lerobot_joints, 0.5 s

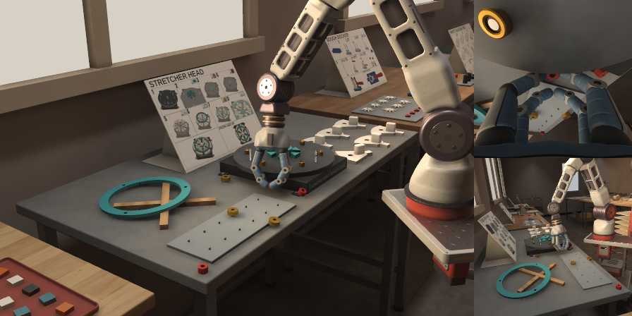R joints 30 23 126 26 36 149, 696 -154 34, 10 24 -97, -93 36 -1, 16, tips 18 -16 146, 18 17 146, -18 8 144, -18 -8 144. Torso joints 373. Base. Camera 954 1147 584, -12 -93 -34, -99 14 -2
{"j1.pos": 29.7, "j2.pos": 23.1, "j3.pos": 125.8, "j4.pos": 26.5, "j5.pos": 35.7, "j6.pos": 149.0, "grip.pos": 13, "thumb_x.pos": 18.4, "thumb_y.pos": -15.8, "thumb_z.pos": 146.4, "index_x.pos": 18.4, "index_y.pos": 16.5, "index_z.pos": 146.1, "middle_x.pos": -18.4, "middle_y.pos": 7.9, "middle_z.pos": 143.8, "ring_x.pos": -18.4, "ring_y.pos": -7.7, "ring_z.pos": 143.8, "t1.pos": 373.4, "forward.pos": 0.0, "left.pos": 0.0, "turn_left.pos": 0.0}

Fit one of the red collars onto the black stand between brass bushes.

{"j1.pos": 29.7, "j2.pos": 21.7, "j3.pos": 125.5, "j4.pos": 25.5, "j5.pos": 37.3, "j6.pos": 150.3, "grip.pos": 1, "thumb_x.pos": 18.4, "thumb_y.pos": -11.1, "thumb_z.pos": 144.7, "index_x.pos": 18.4, "index_y.pos": 9.2, "index_z.pos": 143.8, "middle_x.pos": -18.4, "middle_y.pos": 8.1, "middle_z.pos": 143.9, "ring_x.pos": -18.4, "ring_y.pos": -8.0, "ring_z.pos": 143.9, "t1.pos": 373.4, "forward.pos": -0.1, "left.pos": -0.1, "turn_left.pos": 0.0}
